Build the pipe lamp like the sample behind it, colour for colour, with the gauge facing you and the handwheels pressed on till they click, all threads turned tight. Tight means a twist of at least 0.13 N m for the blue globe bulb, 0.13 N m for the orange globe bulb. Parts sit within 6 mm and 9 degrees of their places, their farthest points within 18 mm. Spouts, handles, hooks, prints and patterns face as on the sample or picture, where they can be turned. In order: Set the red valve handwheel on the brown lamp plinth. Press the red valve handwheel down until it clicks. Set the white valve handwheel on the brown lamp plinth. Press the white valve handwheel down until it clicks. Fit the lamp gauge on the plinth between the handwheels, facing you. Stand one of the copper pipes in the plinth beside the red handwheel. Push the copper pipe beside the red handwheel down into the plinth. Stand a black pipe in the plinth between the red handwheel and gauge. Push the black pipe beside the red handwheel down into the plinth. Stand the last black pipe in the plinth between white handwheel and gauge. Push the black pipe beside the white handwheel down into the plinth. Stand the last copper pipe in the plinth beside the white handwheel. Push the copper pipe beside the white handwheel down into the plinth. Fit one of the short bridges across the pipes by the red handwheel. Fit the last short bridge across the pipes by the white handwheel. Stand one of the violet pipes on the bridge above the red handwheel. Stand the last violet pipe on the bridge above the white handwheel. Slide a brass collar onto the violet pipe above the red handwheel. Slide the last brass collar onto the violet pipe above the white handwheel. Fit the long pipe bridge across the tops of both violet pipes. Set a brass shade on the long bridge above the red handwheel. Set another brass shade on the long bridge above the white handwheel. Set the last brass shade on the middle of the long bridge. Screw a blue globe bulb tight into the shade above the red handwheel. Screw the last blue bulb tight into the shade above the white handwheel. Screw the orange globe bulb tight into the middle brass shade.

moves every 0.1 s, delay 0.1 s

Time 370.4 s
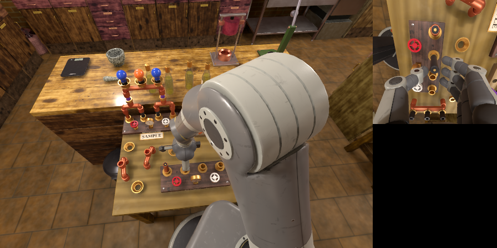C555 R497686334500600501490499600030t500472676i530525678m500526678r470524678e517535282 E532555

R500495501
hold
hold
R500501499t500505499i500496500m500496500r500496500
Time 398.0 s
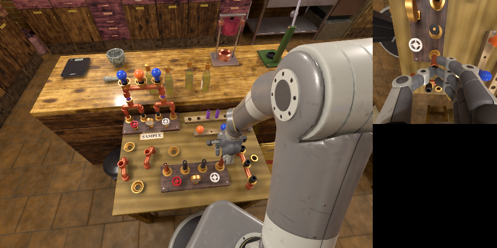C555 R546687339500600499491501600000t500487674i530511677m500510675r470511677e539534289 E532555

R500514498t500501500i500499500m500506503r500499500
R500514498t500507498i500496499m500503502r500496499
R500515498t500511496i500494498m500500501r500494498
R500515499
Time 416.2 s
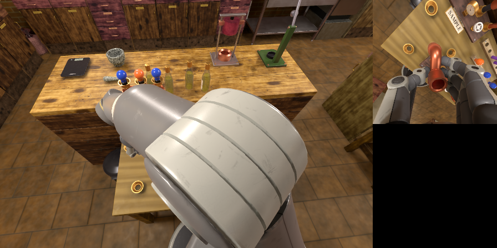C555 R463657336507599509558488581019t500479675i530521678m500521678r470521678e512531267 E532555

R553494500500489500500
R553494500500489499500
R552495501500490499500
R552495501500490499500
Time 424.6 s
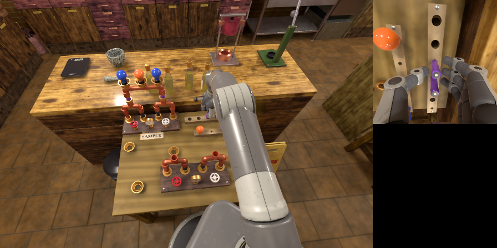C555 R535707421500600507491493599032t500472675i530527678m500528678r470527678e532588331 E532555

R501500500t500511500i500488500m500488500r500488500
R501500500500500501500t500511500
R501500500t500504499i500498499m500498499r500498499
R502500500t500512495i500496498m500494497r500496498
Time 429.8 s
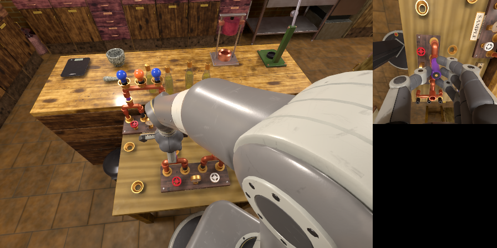C555 R485659331501600505491495599018t500481676i530511676m500522679r470512677e523526263 E532555

R500507500i500501500r500501500
R501510500m500487496
R501511500t500508497r500500501e492504503
R501510501
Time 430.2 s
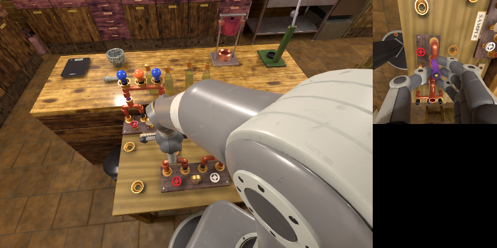C555 R485662332501600505491495599018t500481676i530512676m500522679r470512676e522527265 E532555

R500508500
R501506500
hold
Ri500499500r500499499
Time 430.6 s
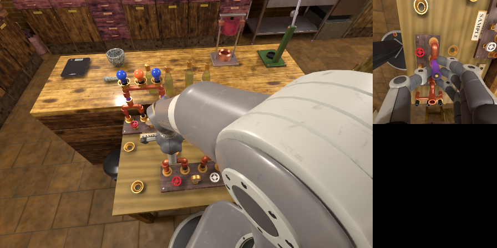C555 R485664332501600505491495599017t500482676i530512676m500522679r470512677e520528265 E532555

R500505499t500508497m500486495
Rt500506498m500489497
R500503499t500502499m500496499r500501500
R500501500t500499500i500502500m500501500r500502501
R500500500t500498500i500503500m500502500r500503501
R501498500t500497500i500505500m500503500r500504501
R501493500t500496500i500505500m500504500r500505500
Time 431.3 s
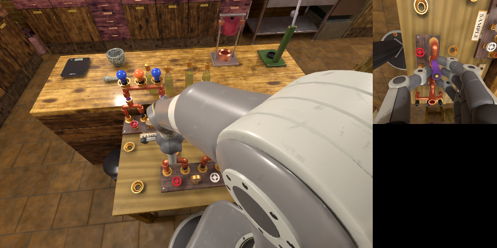C555 R485664332501600505491495599021t500480676i530512676m500525679r470512677e520528265 E532555

R501487500t500490500i500512501m500508499r500514500
R502476502i500512502m500504499r500513501
R505470508m500500499
R516480522i500505501m500498500
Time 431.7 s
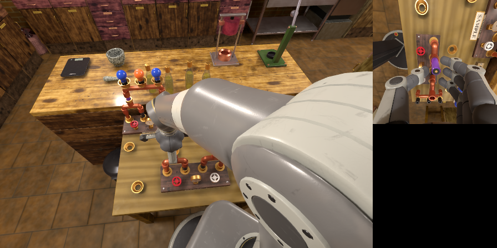C555 R486658332501600505491495599034t500473676i530523677m500531678r470524677e524526262 E532555

R526495537500500500500
R529508544m500499500r500501500
R530515543
R529518541i500501500e490513530
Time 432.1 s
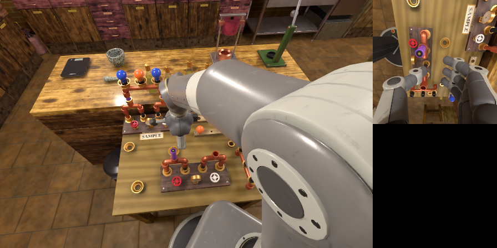C555 R497655348501600505491496599036t500470676i530527678m500529678r470528678e524529271 E532555

R529520541501500501500e492515532
R529521541
R530520541
R529520540
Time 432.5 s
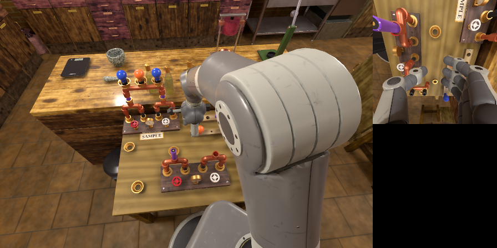C555 R509663365500600504490496599036t500470676i530528678m500529678r470528678e522534283 E532555

R528520540
R529520541502500500500
R529520541
R529520540
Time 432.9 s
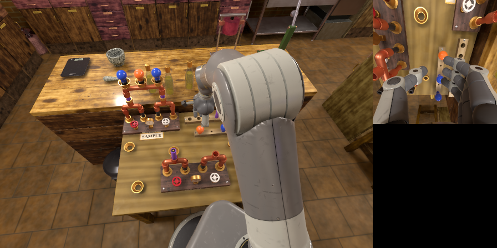C555 R522672383500600505490495599036t500470676i530528678m500529678r470528678e524544299 E532555

R528520541e510529532
R528520541e511532531
R528520540e514533530
R529521540e516536529
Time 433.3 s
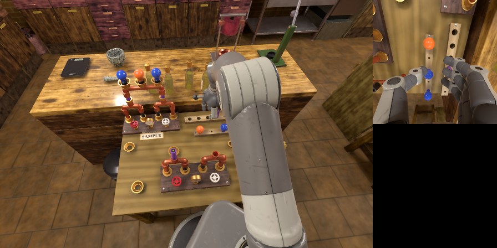C555 R535681401500600505490495599036t500470676i530528678m500529678r470528678e528558315 E532555

R528523539502500501500e517539528
R523523534
R518521527
R511517517
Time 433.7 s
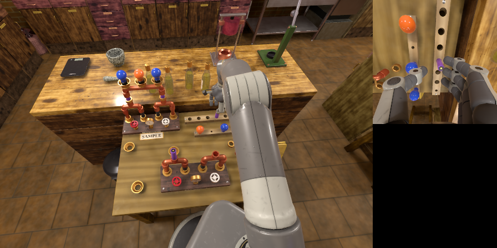C555 R548692419500600506490494599036t500470676i530528678m500529678r470528678e537579329 E532555

R505512508
R501505503
R500501501
hold
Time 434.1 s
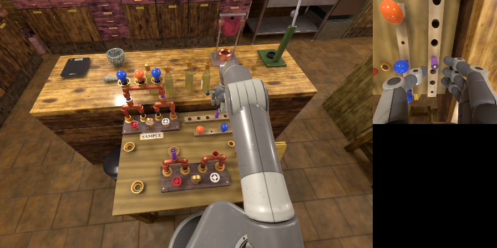C555 R550696423499600506490494599036t500470676i530528678m500529678r470528678e539583331 E532555

hold
R500505500
R501511500
R501518500
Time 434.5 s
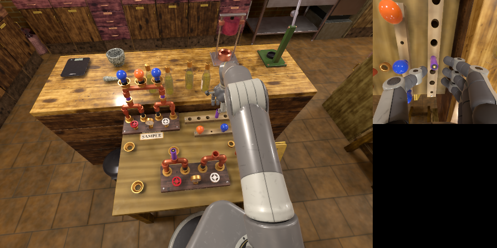C555 R550697423499600507490493599036t500470676i530528678m500529678r470528678e539584331 E532555

R501520500
R500517499
R500512499
R500506500
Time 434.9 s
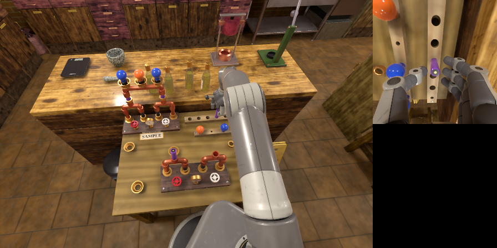C555 R550706423500600507491493599036t500470676i530528678m500529678r470528678e539589333 E532555

hold
hold
hold
R500499499t500508500i500492500m500491500r500492500
Rt500512500i500488500m500488500r500488500
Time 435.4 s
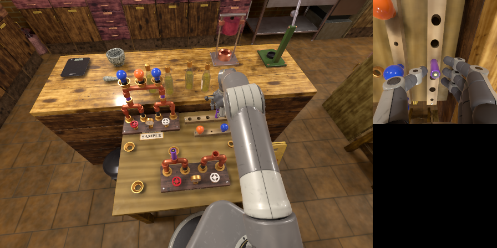C555 R551707423500600507490493599036t500470676i530528678m500529678r470528678e539589333 E532555

Rt500511500i500489500m500488500r500489500
R500501499t500507498i500496499m500496499r500496499
Rt500516493i500494497m500491496r500494497
Rt500525487i500490495m500485493r500489495
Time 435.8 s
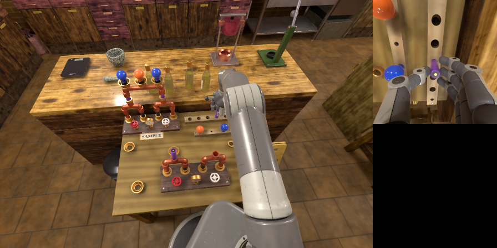C555 R551707423500600507490493599019t500479676i530517677m500522679r470517678e539589333 E532555

Rt500525488i500490496m500482493
R500499500t500523489i500491497m500477492r500491497
R500494499t500519491m500473491
R500487499m500471490r500496499
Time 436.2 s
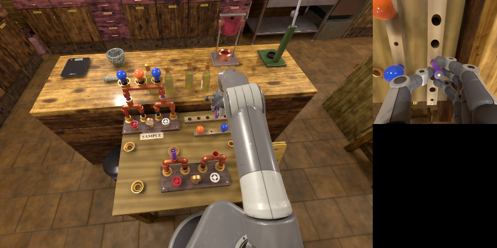C555 R550707423499600507490493599016t500487673i530506673m500526679r470506673e539588332 E532555

R500476499t500518492i500498500
R500466498t500517492i500499500
R499459490t500516493i500500501m500472491r500501501
R497455482t500514494i500501501m500475492r500502501
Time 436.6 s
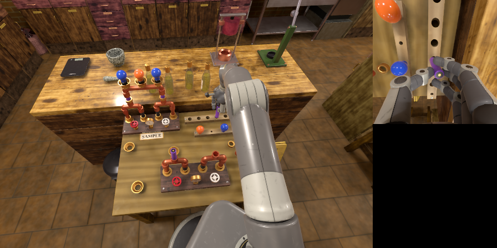C555 R550695422499600507490493599016t500487673i530504673m500527679r470503672e538578329 E532555

R495457472t500512495i500502501m500476492r500503501
R494463464t500510496i500503501m500478493r500503501
R493469459t500508497i500503502m500479494r500503502
R492474456t500507497i500503501m500478493e491459466
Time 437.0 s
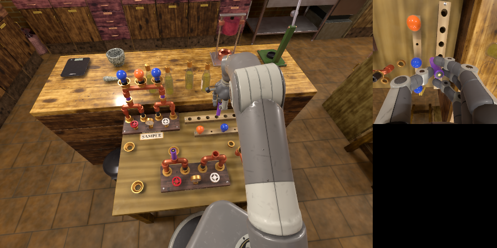C555 R548679411499600508490492599017t500486674i530506674m500526680r470506673e537562320 E532555

R491478453t500507498r500502501e492463465
R490480452t500507498i500503501m500482495r500502501e495466463
R491481452t500507498m500482494r500502501e497468462
R492481452t500507498m500484495r500502501e499470461
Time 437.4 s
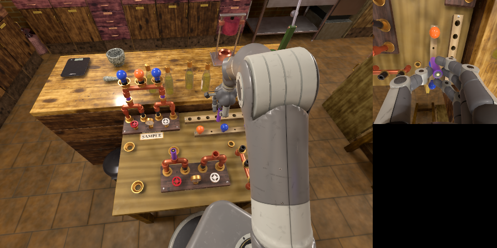C555 R544668390499600508490492599017t500483675i530509675m500524680r470508675e534545303 E532555

R491482452t500506498i500502501m500485495r500502501e501473460
R491482452499500500500t500505498i500502501m500486495r500503500e503475458
R491482452t500504499i500503501r500503501
R491482451t500503499m500487496
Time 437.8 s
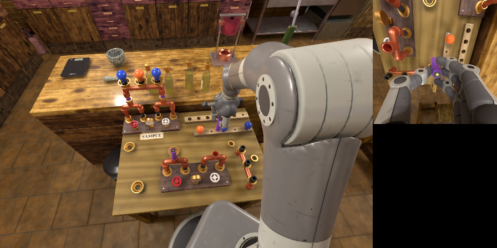C555 R540660369499600508490492599018t500482676i530511676m500524680r470510676e534532285 E532555

R491483451t500505498i500501500m500485495r500501500
R491484452t500507497
R492489457t500509497i500499500r500499500
R494494464t500511496i500498500m500485495r500498500
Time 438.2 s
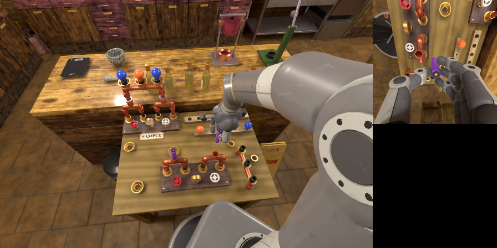C555 R536653347499600508490492599018t500480676i530513676m500522679r470512676e540523264 E532555

R496500477t500512495i500497499m500484494r500497499
R497504488t500511496i500498499
R498504496t500510497m500486496r500499500
Rt500509497i500501500
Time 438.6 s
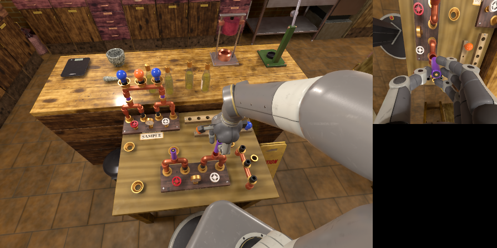C555 R534652336499600508491492599018t500481676i530510676m500522679r470510676e544521254 E532555

Rm500484495
Rt500508497m500486495r500501500
R500501500t500506498i500501501m500487496
R500504499499500500500i500501501r500502500
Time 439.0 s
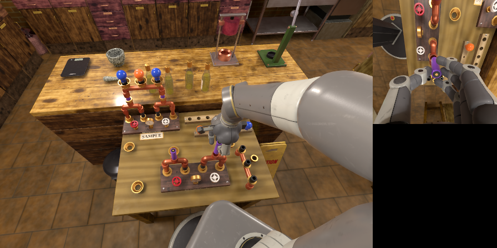C555 R534652336499600507490493599018t500481676i530511676m500523679r470510676e544521255 E532555

R500507499
R500508499499501499500t500506498
R500508499m500486495
R500508500499500500500
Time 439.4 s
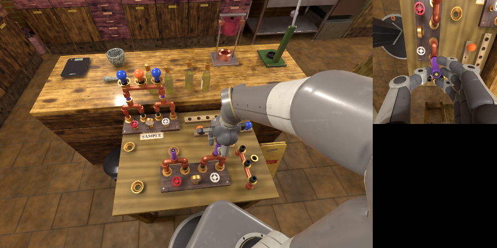C555 R534655336500600506491494599018t500481676i530512677m500522679r470511676e543522257 E532555

R500507500
R500507500
R500507499
Rt500508497m500485495
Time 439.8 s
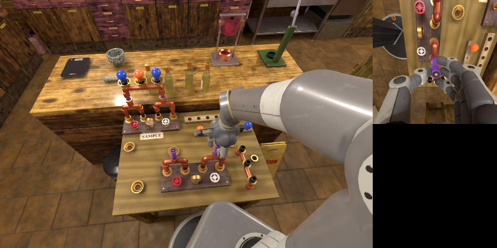C555 R534659336500600505491495599018t500480676i530512677m500522679r470512676e541523260 E532555

Rr500499500
hold
hold
R500503500m500486495
R500507501
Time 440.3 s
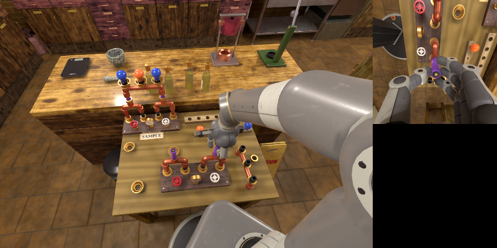C555 R534659335500600505491495599018t500481676i530512677m500522679r470511676e541523260 E532555

R501510501
R501511501
R500510501
R500507501
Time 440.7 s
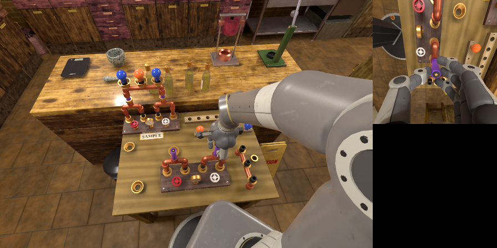C555 R534663336500600505491495600018t500481676i530512677m500522679r470511676e539523264 E532555

R500505500
Rt500509497i500498499m500484495r500499500
R500505500t500511497m500483495
Rt500511496i500498499r500498499
hold
Rt500510497m500484495r500499500
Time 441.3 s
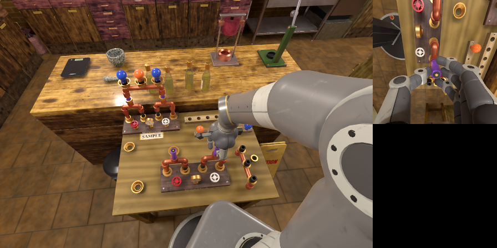C555 R534664336500600505491495599017t500482675i530510676m500522679r470509676e539524264 E532555

Rt500500502i500515505m500495500r500515505
Rt500471509i500550509m500522506r500547509
Rt500451508i500592494m500539506r500593494
Rt500435499i500591480m500553501r500593480
Rt500452494i500564473m500542495r500566473
